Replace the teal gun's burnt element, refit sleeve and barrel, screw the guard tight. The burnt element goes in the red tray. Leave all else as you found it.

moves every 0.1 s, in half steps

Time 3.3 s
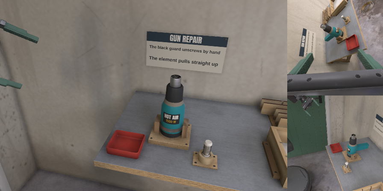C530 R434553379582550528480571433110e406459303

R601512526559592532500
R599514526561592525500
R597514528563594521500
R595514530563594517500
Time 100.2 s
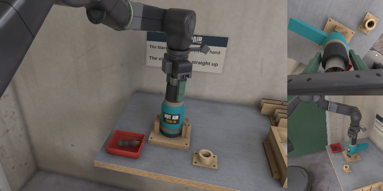C530 R528595416500600500534500406068e467504354

R498498498
hold
hold
hold
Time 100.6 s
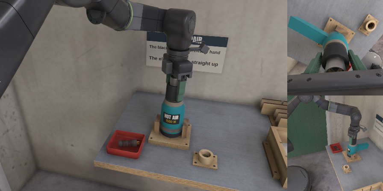C530 R528595416500600500536500407057e467504354

hold
R498498498500508500500
R498498498500548500500
R498498498500590500500
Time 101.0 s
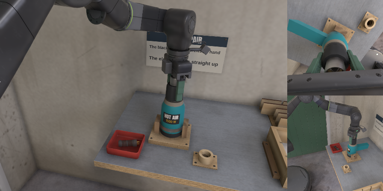C530 R528595416500600500529500404057e467504354

R498498498500610500500
R498498498500614500500
R498498498500616500500
R498498498500616500500
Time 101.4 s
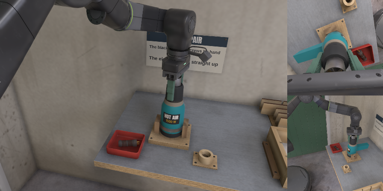C530 R528595416500600500442500419057e467504354

R498498498500614500500
R498498498500614500500
R498498498500616500500
R498498498500616500500
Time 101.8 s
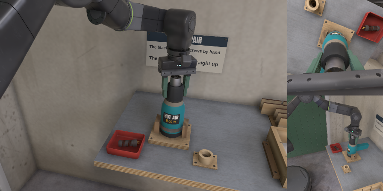C530 R528595416500600500402500480057e467504354

R498498498500614500500
R498498498500614500500
R498498498500616500500
R498498498500616500500
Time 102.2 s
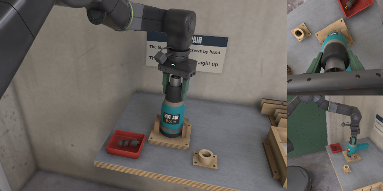C530 R528595416500600500428500569057e467504354

R498498498500614500500
R498498498500614500500
R498498498500616500500
R498498498500616500500
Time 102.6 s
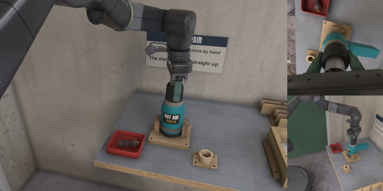C530 R528595416500600500505500600057e467504354

R498498498500614500500
R498496498500614500500
R498496498500616500500
R498496498500608500511
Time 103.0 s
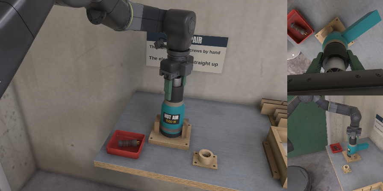C530 R528595416500600500579500561057e467504354

R498496498500568500500
hold
hold
hold
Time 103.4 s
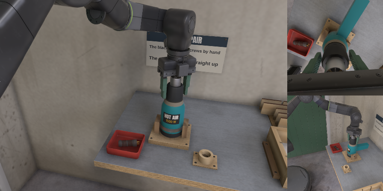C530 R528595416500600500594500535068e467504354

hold
hold
R498498498500452500500
R498498498500406500500
R498498498500388500500
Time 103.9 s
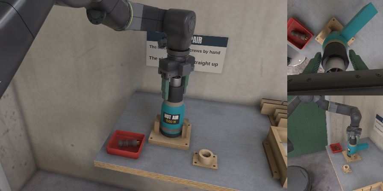C530 R528595416500600500576500565068e467504354

R498498498500386500500
R498498498500384500500
R498498498500384500500
R498498498500386500500
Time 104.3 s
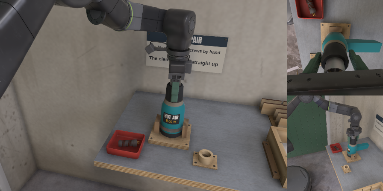C530 R528595416500600500501500600068e467504354

R500498496500386500500
R500498496500384500500
R498498498500384500500
R498498498500386500500
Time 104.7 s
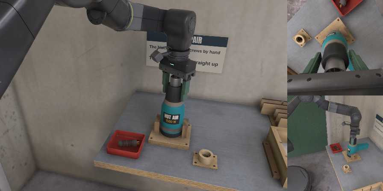C530 R528595416500600500425500566068e467504354

R498498498500386500500
R498498498500386500500
R498498498500384500500
R498498498500384500500
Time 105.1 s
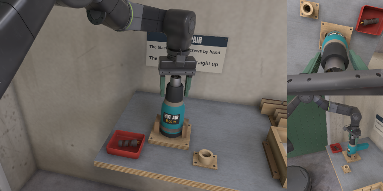C530 R528595416500600500401500487068e467504355

R498498498502386500500
R498498498502386500500
R500498496500386498500
R500498498500386498500
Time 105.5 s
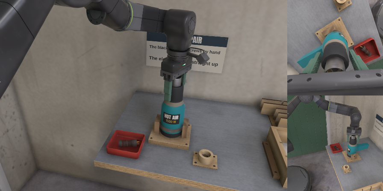C530 R528595416500600500445500417068e467504354

R498498498500384500500
R498498498500384500500
R498498498500394500478
R498498498500434500500
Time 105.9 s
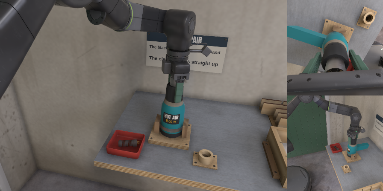C530 R528595416500600500516500401068e467504354

R498498498500476500500
hold
hold
hold
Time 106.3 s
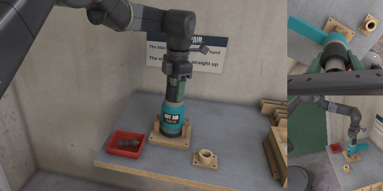C530 R528595416500600500535500406057e467504355

R498498498502508500500
R498498498502546500500
R498498498500590500500
R498498498500612500500
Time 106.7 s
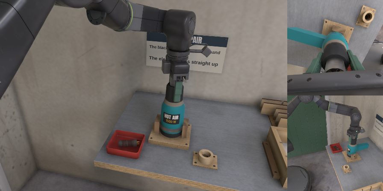C530 R528595416500600500502500400057e467504354

R498498498500614500500
R498498498500614500500
R498498498500616500500
R498498498500616500500
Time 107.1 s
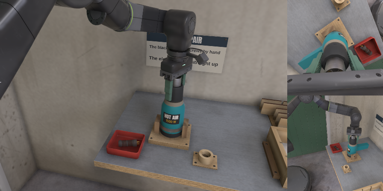C530 R528595416500600500426500433057e467504355

R498498498500614500500
R498498498500614500500
R498498498500616500500
R498498498500616500500
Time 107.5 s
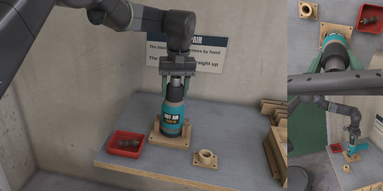C530 R528595416500600500401500512057e467504355

R498498498500614500500
R498496498500614500500
R498496498500614500500
R498496498500616500500
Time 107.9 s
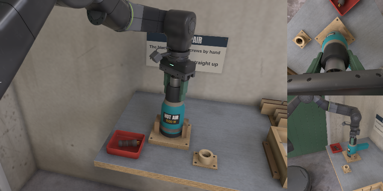C530 R528595416500600500444500583057e467504354

R498496498500616500500
R498496498500614500500
R498496498500614500500
R498496498500616500500
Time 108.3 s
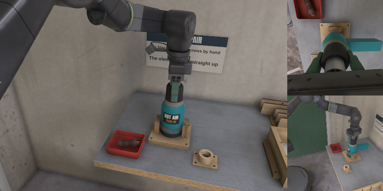C530 R528596416500600500526500597057e467504354

R498496498500616500500
R498496498500614500500
R498496498500606500511
R498496498500568500500
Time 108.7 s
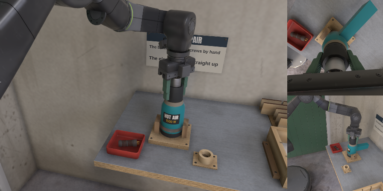C530 R528596416500600500589500546057e467504354

R498496498500526500500
hold
R498498498
hold
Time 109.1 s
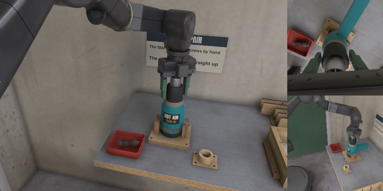C530 R528595416500600500594500535068e467504354

hold
hold
R498498498500452500500
R498498498500404500500
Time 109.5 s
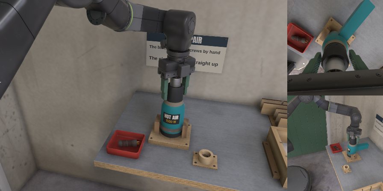C530 R528595416500600500583500556068e467504355

R498498498500386500500
R498498496500386500500
R498498496500386500500
R498498498500386500500
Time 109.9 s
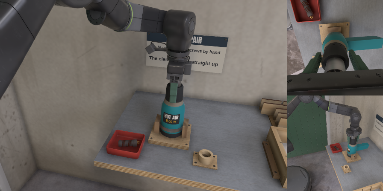C530 R528595416500600500523500597068e467504354

R498498498500384500500
R498498498500384500500
R500496498500386500500
R500496498500386500500
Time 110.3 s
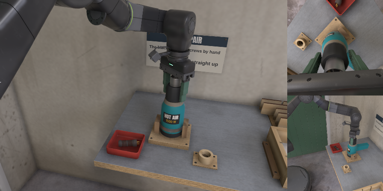C530 R528595416500600500433500574068e467504355

R498498498500386500500
R498498498500384500500
R498498498500384500500
R498498498500386498500
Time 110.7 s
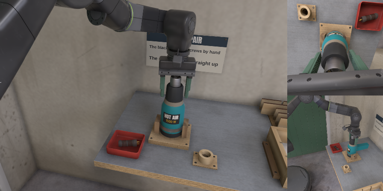C530 R528595416500600500400500497068e467504355

R498498498500386498500
R498498498500384500500
R500498498500384500500
R500498496500386500500
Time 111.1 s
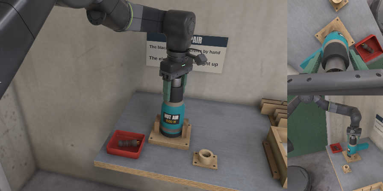C530 R528596416500600500437500423068e467504355

R498496496500386500500
R498496498500386500500
R498498498500386500500
R498498498500392500478
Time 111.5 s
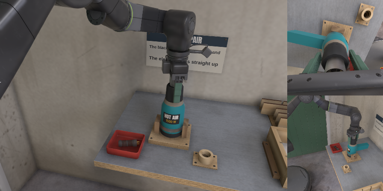C530 R528595416500600500516500401068e467504355

R498498498500432500500
R498498498500476500500
hold
hold
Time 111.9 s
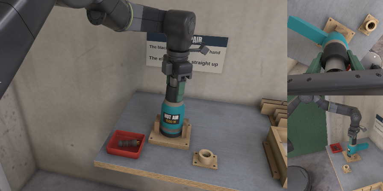C530 R528595416500600500535500407057e467504355

hold
R498498498502508500500
R498498498502550500500
R498498498500594500500
R498498498500616500500
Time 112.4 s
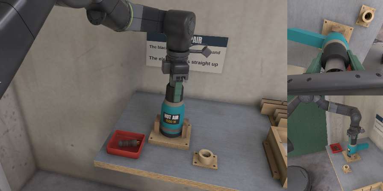C530 R528596416500600500500500400057e467504355

R498498498502620500500
R498498498502620500500
R498498498502620500500
R498498498500620500500
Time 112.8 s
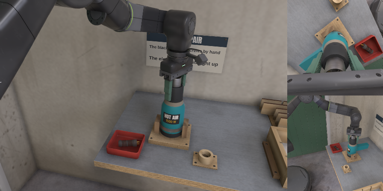C530 R528596416500600500422500437057e467504355

R498498498500620500500
R498498498500620498500
R498498498500620498500
R498498498500620500500
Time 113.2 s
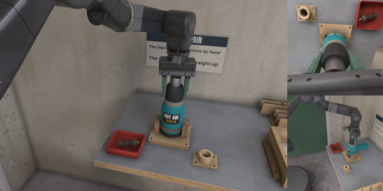C530 R528596416500600500402500521057e467504355

R498498498500620498500
R498498498500620498500
R498498498500620500500
R498498498500620500500
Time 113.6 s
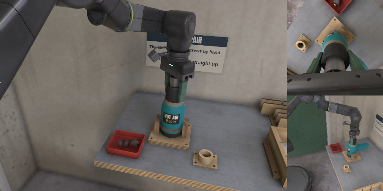C530 R528596416500600500455500589057e467504355

R498496498500620500500
R498496498500620500500
R498496498500620500500
R498496498500620500500
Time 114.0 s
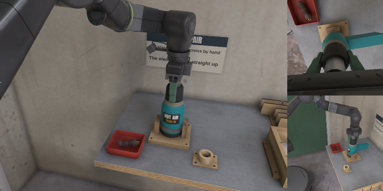C530 R528596416500600500542500591057e467504354

R498496498500616500500
R498496498500606500500
R498496498500594500500
R498496498500576500500
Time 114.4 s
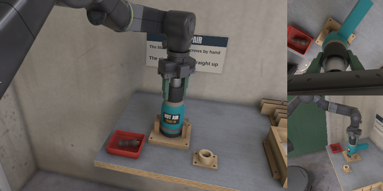C530 R528596416500600500594500535057e467504355

R498496498500558500500
R498496498500534500500
hold
hold
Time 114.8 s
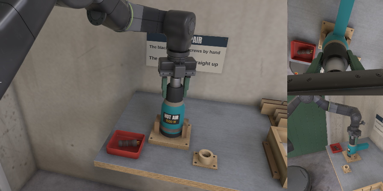C530 R528596416500600500600500509057e467504355

R498498498500502500533
hold
hold
hold
hold
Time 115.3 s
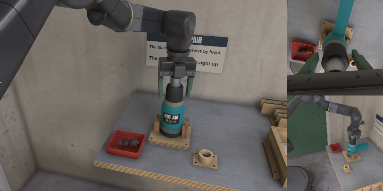C530 R528596416500600500600500508090e467504355

hold
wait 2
R498476496
R498450496
R498420498
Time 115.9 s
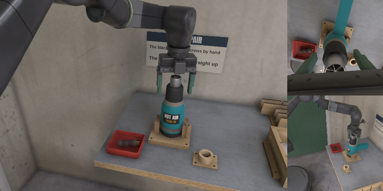C530 R528591416500600500600500508090e466502354

R496406496502500498500
R487400487504500498500
R477408471506500496500
R464432453513500487500
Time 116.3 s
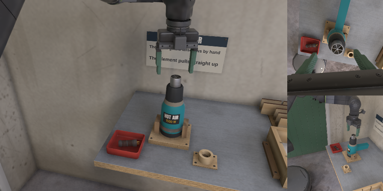C530 R526571414502600502600498508090e461492347

R452456442523500481500
R447468436527500479500
R451474440525500479500
R460482454519500483500
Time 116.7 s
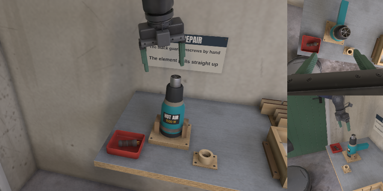C530 R516563401517596520598482506090e447471327

R471488467514500489500
R485494483508500494500
R496498492
hold
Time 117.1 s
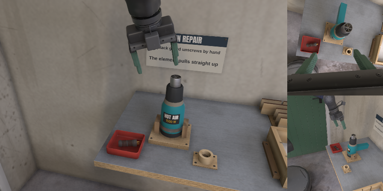C530 R512562397522594527597476505090e442467320

hold
hold
hold
hold
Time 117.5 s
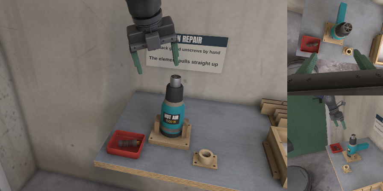C530 R512562397522594527597476505090e442467320

hold
hold
hold
hold
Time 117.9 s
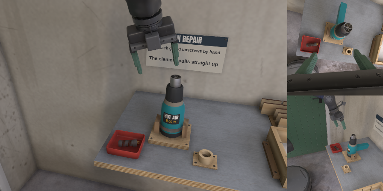C530 R512562397522594527597476505090e442467320

done
